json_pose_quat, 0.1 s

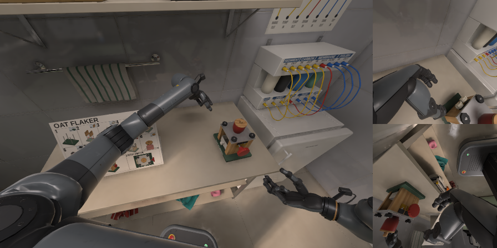R 376 -298 143, 66 73 20, -10 35 -93, 59, tips 17 9 123, 27 85 125, 6 85 125, -13 40 67. L 698 -25 198, -25 -70 -67, -93 -3 37, 60, tips 17 -9 124, 27 -85 125, 6 -85 124, -13 -40 67. Base. Camera 129 12 649, 68 11 -73, 16 -99 0
{"right": {"position": [0.376, -0.298, 0.143], "rotation": [0.758, -0.546, 0.318, -0.161], "gripper": 0.059, "thumb": [0.017, 0.009, 0.123], "index": [0.027, 0.085, 0.125], "middle": [0.006, 0.085, 0.125], "ring": [-0.013, 0.040, 0.067]}, "left": {"position": [0.698, -0.025, 0.198], "rotation": [0.379, 0.705, -0.583, 0.138], "gripper": 0.060, "thumb": [0.017, -0.009, 0.124], "index": [0.027, -0.085, 0.125], "middle": [0.006, -0.085, 0.124], "ring": [-0.013, -0.040, 0.067]}, "base": [0.000, 0.000, 0.000]}

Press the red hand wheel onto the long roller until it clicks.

{"done": true}
